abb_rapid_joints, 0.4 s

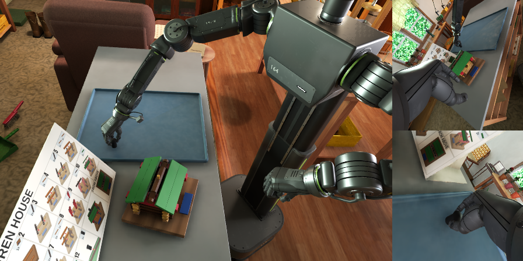R joints 67 39 -114 54 74 -13 30, 621 -322 39, 0 0 -100, 99 13 0, 8, tips 13 25 104, 13 54 105, 5 37 59, -8 34 52, -17 33 48. L joints 111 84 -115 126 106 -51 -31, 408 256 326, 4 1 -100, -42 91 -1, 17, tips 12 -18 104, 12 -60 105, 6 -36 62, -8 -34 55, -18 -33 50. Torso joints 917. Base. Camera 793 385 861, -44 -53 -72, -83 55 11
T_ROB_R: MoveAbsJ [66.7,39.0,-113.6,53.9,74.0,-12.6,30.0], vmax, fine, tool0;
T_ROB_R: g_MoveTo 7.8;
T_ROB_R: Set_thumb [13.1,25.0,104.1];
T_ROB_R: Set_index [13.3,54.2,104.9];
T_ROB_R: Set_middle [5.1,36.6,59.2];
T_ROB_R: Set_ring [-7.9,34.0,52.5];
T_ROB_R: Set_little [-17.5,33.0,47.9];
T_ROB_L: MoveAbsJ [111.1,84.2,-114.9,125.9,105.5,-51.2,-31.1], vmax, fine, tool0;
T_ROB_L: g_MoveTo 17.3;
T_ROB_L: Set_thumb [12.4,-18.5,104.0];
T_ROB_L: Set_index [12.3,-60.4,105.4];
T_ROB_L: Set_middle [5.6,-36.3,62.3];
T_ROB_L: Set_ring [-8.5,-34.2,55.2];
T_ROB_L: Set_little [-18.1,-32.9,50.1];
Set_torso [917.1];
Set_base [0.0,0.0,0.0];

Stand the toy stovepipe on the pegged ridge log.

T_ROB_R: MoveAbsJ [72.4,45.7,-110.3,68.4,61.1,-21.4,41.5], vmax, fine, tool0;
T_ROB_R: g_MoveTo 0.0;
T_ROB_R: Set_thumb [12.9,31.5,102.3];
T_ROB_R: Set_index [13.9,47.4,103.1];
T_ROB_R: Set_middle [5.1,36.6,55.2];
T_ROB_R: Set_ring [-8.9,34.0,50.5];
T_ROB_R: Set_little [-17.0,33.0,46.3];
T_ROB_L: g_MoveTo 17.1;
T_ROB_L: Set_thumb [12.2,-18.3,104.0];
T_ROB_L: Set_index [12.1,-60.5,105.4];
T_ROB_L: Set_middle [5.6,-36.4,61.7];
T_ROB_L: Set_ring [-8.5,-34.2,54.7];
T_ROB_L: Set_little [-17.6,-32.9,50.0];
Set_base [-0.1,0.2,0.0];
